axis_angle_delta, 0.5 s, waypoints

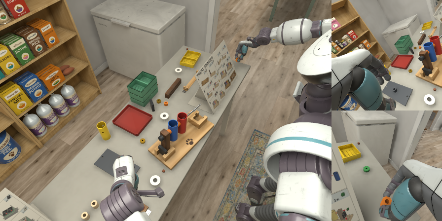R 520 -742 911, 20 31 -93, 65 -75 -11, 10, tips 21 34 153, 24 73 155, 9 55 79. L 531 435 1152, 15 -16 -98, -77 60 -22, 47, tips 21 -24 153, 33 -91 155, 9 -92 155. Base. Camera 208 632 1907, 38 -53 -76, -85 -53 -6

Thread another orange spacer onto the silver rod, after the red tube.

right position: -4.6 10.5 2.5; rotation: 0.92 0.00 -0.40 24.2; gripper: 0.0; thumb: 0.2 1.4 -0.4; index: 0.2 -1.3 -0.4; middle: 0.0 0.0 0.0
left position: 0.0 0.0 0.0; rotation: 0.93 0.33 0.16 0.1; gripper: 4.7; thumb: 0.0 0.0 0.0; middle: 0.0 0.0 0.0
base: 0.0 0.0 0.0
